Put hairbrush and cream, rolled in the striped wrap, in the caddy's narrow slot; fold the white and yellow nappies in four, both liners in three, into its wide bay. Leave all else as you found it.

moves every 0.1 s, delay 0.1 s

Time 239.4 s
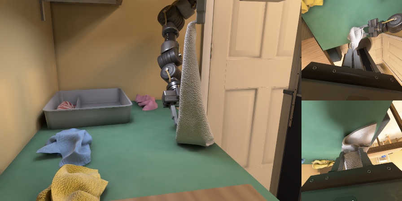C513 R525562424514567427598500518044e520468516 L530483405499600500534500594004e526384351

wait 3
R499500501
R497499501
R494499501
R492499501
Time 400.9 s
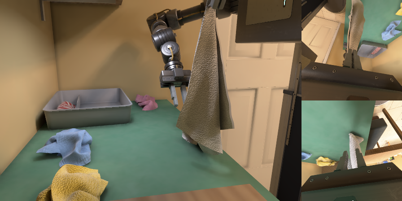C513 R522547430512577437598500518024e506471532 L533476380490582556402500481003e576428290

hold
hold
hold
hold
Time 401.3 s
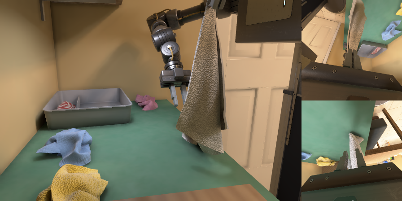C513 R522547430512577437598500518024e506471532 L533476380490582556402500481003e576428290

hold
hold
hold
hold
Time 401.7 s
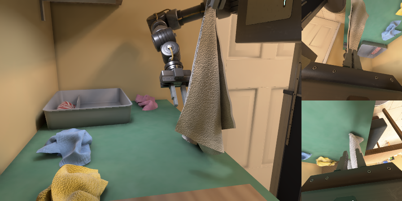C513 R522547430512577437598500518024e506471532 L533476380490582556402500481003e576428290

hold
hold
hold
hold
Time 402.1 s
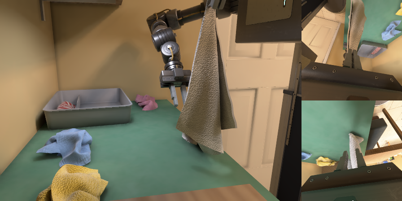C513 R522547430512577437598500518024e506471532 L533476380490582556402500481003e576428290

hold
hold
hold
hold
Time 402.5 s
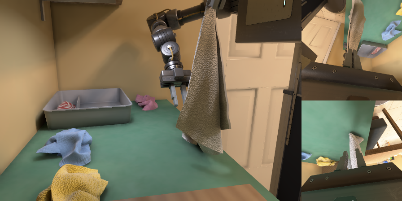C513 R522547430512577437598500518024e506471532 L533476380490582556402500481003e576428290

hold
hold
hold
hold
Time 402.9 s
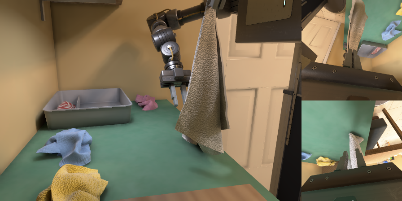C513 R522547430512577437598500518024e506471532 L533476380490582556402500481003e576428290

hold
hold
hold
hold
hold
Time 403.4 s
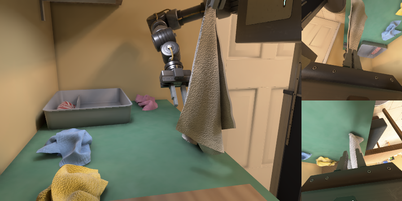C513 R522547430512577437598500518024e506471532 L533476380490582556402500481003e576428290

hold
hold
hold
hold
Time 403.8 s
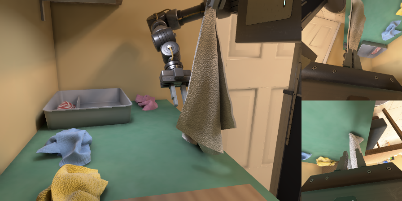C513 R522547430512577437598500518024e506471532 L533476380490582556402500481003e576428290

hold
hold
hold
hold
hold
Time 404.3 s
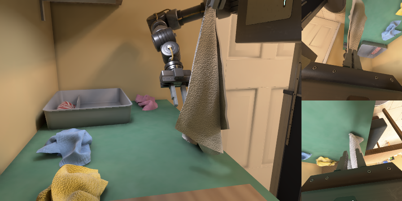C513 R522547430512577437598500518024e506471532 L533476380490582556402500481003e576428290

hold
hold
hold
hold
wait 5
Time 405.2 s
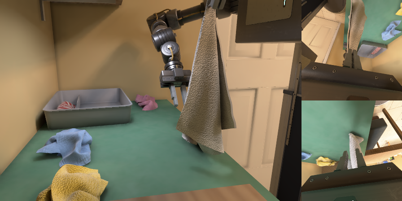C513 R522547430512577437598500518024e506471532 L533476380490582556402500481003e576428290

hold
hold
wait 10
L500499500500504502500
R499500501500499500500 L500499501498508503500
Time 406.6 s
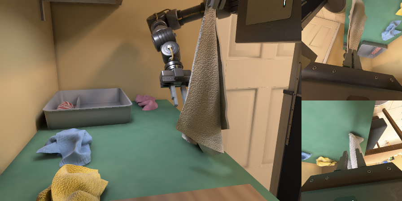C513 R522547430512577437598500518024e506471532 L533476380490582556402500481003e576428290

R498500501500498500500 L501500502496512505500
R497500502500497500500 L501500503495516506500
R498500502500496500500 L500500504495518507500
R498500502500496500500 L500499504494519507500
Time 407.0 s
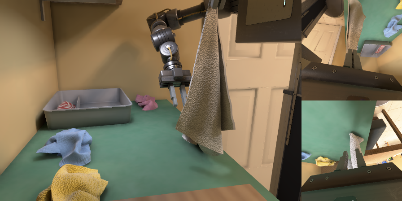C513 R522547430513577437598500521024e506471532 L533476381493584554400494496003e573426292

R497500502500496500500 L501499503494519507500e489488510
R497499502500497500500 L501499503494518507500
R497499502500497500500 L501500503495518507500
R498499502499497500500 L501500503495518507500
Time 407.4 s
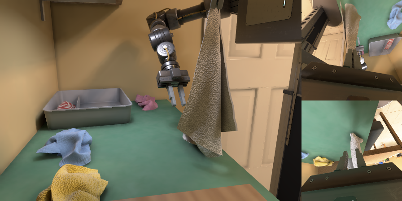C513 R521547431517577438597500526024e505470532 L533476382498588547404484525003e567422297

R497500502500496500500 L500500503494519507500
R497500502500496500500 L500500503494519507500
R497500502500496500500e498494498 L500499503494518507500
R498500502500497500500 L500500502494518508500
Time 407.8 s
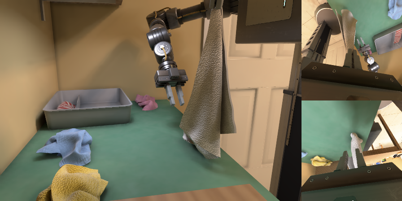C513 R519546432520577439595500530024e505469532 L533476383500591542414479546003e564419300

R498500502500497500500 L500499502494519508500
R498500502500497500500 L500500503495519507500
R497500502500496500500 L500499503495518507500e493488512
R497500502500496500500 L499500503494518507500
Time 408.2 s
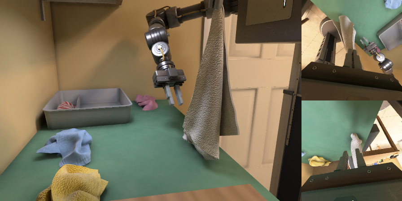C513 R519547433522577440594500534024e505468532 L533476384501594534430476567003e560415304

R497500502500496500500 L499499503494519507500
R498500502500497500500 L500499502494519507500
R497500502500497500500 L500499502495518507500e498484512
R498500502500497500500 L500500502495518507500e501480512
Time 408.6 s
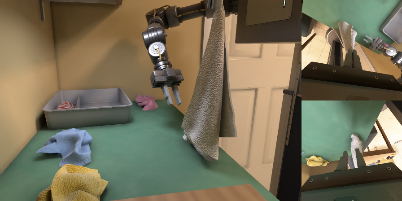C513 R517547434526576441592500540024e504467531 L533476385499597526454476586003e557409310

R498500502500497500500 L499499502495515506500
L499499502496511505500
R499499501500499500500 L500499502498506502500
L500500501
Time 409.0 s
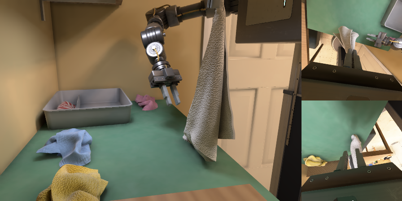C513 R517547434528576442591500543024e504466531 L532476386496598521473479594003e556405313

hold
R500500499
hold
hold
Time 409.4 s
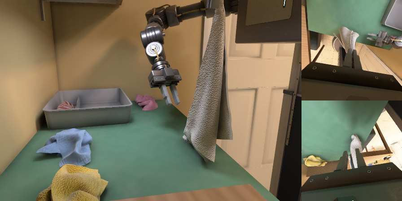C513 R516546434528576442590500543024e504466531 L532476386496598521474479594003e556405313

hold
hold
hold
R500500496499498500500 L500500500500498500500
R499499490499496500500 L500500500501496500500
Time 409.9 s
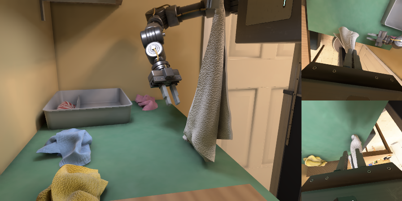C513 R516547434528576442590500543024e504466530 L532476386496598521473479594003e556405313

R497499483499494499500 L500500500501493499500
R496498478498492499500 L501499499501490498500
R496499475498492499500 L501499499501489497500
R496498475498491499500 L500500500502488497500
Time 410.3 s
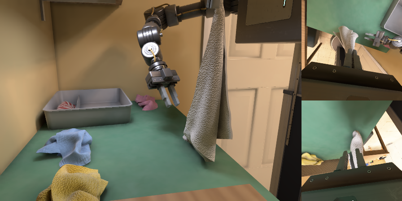C513 R515546427534575443586500551024e502466524 L532476386496598521463479591003e557405313

R496498475498491499500 L500500501502489497500
R495498476498491499500 L500500500501489498500
R495499475498492499500 L501500500501489498500
R495499475498492498500 L501500500501488498500
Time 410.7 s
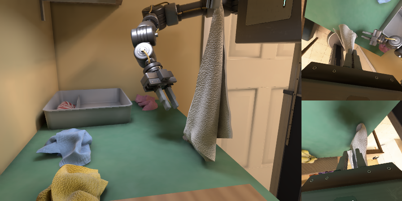C513 R513546416542572446579500562024e500466509 L532476386496597523448478582003e557406312

R496498475498492498500 L501500501501488497500
R496498476498492499500 L500499500501489497500
R497499481498493500500 L500499500501491498500
R498499486498495499500 L500500500501493499500
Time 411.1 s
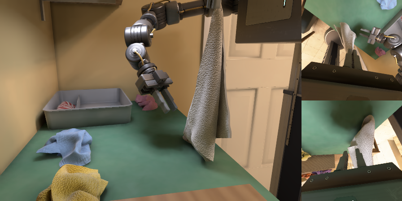C513 R512545408549570448573500569024e500466499 L532476386496597524437479574003e557406312

R499499492499497499500
hold
L500499501
hold
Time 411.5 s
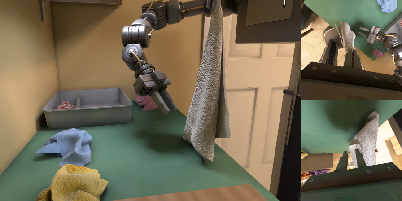C513 R512545405551569450570500572024e500466493 L532476386495597524433479571003e557407311

hold
hold
R500500500
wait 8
R504502501500503500497e499500505
R508505501500506500494
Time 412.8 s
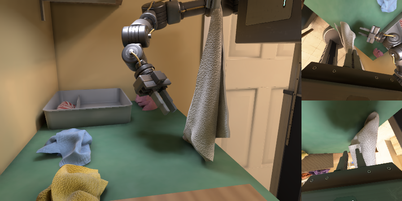C513 R511545405551569449570500571024e500466494 L532476386495597524433479571003e557407311

R513509503500510500500
R517511503500512500500
R517511503500513500500
R516511501500512500500
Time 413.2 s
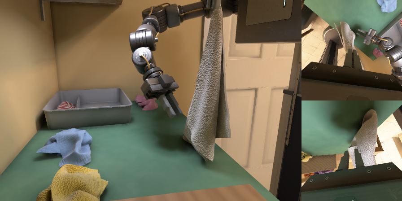C513 R517548406544569443579500561018e500470500 L532476386495597524433479571003e557407311

R512510499500508500500
R509509496
R506508494
R504508493
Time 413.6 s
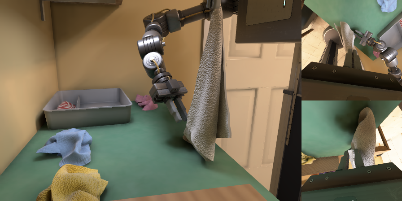C513 R521552405539569439584500554018e502476505 L532476387495597524433479571003e557407311

R504508493
R504508494
R504506495
R503505496
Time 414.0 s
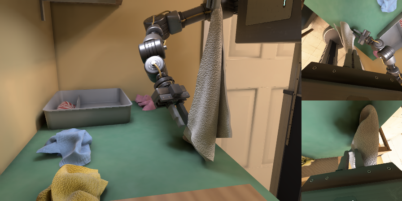C513 R523555403539569439584500554018e503478502 L532476386495597524433479571003e557407311

hold
R501501499
hold
hold
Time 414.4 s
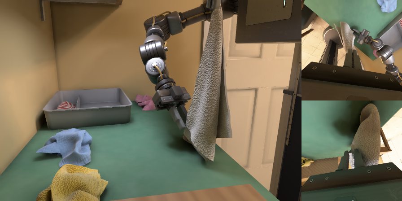C513 R523556402539569439584500554018e503479501 L532476386495597524433479571003e557407311

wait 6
R500500500500500500491
hold
hold
hold
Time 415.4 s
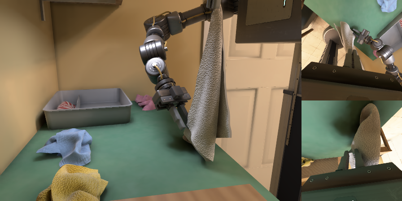C513 R523556402539569439584500554008e503479500 L532476386495597524433479571003e557407311

R500500500500500500495
hold
hold
hold
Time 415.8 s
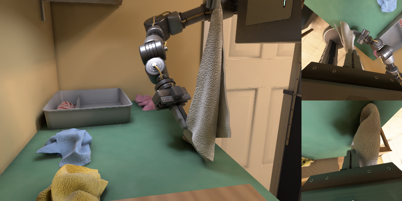C513 R523556402539569439584500554002e503479500 L532476386495597524433479571003e557407311

hold
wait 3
R500497504501501501500 L501500499500503500500e503497500
R499495509502502501500 L501500499500507501500
R497491515504503502500 L501500498499513503500
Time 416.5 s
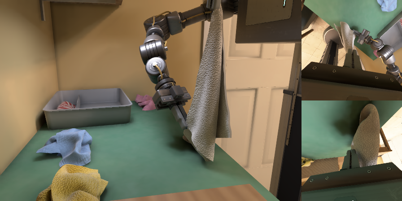C513 R523555403537570440585500553002e503478502 L533476386496597524436479574003e558406311

R497489519505503502500 L502500498499517504500
R496488521505503502500 L502501497499519505500
R497488522505503502500 L502501497500519505500
R496488521505504502500e496481515 L502501497499519505500
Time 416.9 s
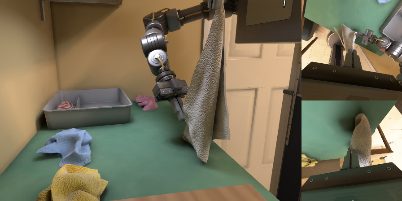C513 R522552410533575442587499550002e502475506 L533476385495597524454477586003e558406311

R497488521505504502500 L502500497499519504500
R497488522505504502500 L502500497499520504500
R497487522505504502500 L502500498499519505500
R497486521505503502500 L502501498499519505500
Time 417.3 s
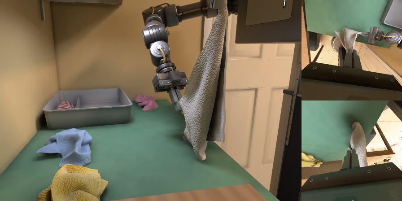C513 R520546419527580446590499544002e500466514 L534477384496597524482476595003e559407309

R497485521506503503500 L502501497499519504500
R500482521507503502500 L503502496500519503500
R501478522507504502500 L504502495500518503500e505501495
R503474522507504501500 L505503495500518503500e506501494
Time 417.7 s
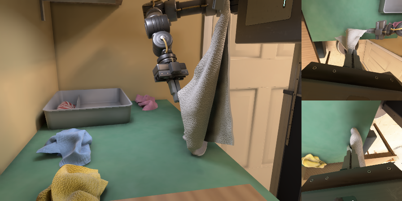C513 R520541427523584451591499541002e500461518 L535477383497597524505476597003e560408308

R504473522507503501500 L506502495500518503500
R503473522507503501500 L506502495500518503500
R503473522508503501500 L505502495500518503500
R503474522508503501500 L504503495501518503500
